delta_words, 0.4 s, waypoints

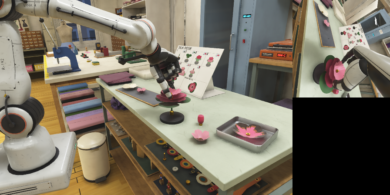R 89 259 793, 37 93 -6, 24 -3 97, 54, tips 22 17 177, 21 119 178, 9 64 89, -14 61 80, -31 59 72. Base. Camera 398, -2 34 94, 100 6 0

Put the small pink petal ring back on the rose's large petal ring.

R right 0 open 4t500497500i500502500m500499501r500500500l501500500 B500500500
